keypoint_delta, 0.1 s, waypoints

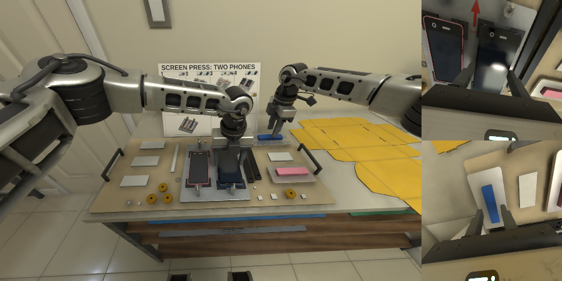R 248 342 448, 0 100 0, 4 0 -100, 38. L 59 359 303, 0 100 0, 100 0 4, 71. Base. Camera 1229, 0 66 75, 100 0 0

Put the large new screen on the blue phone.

R500500500 L500504500495500501504500501 B500500500
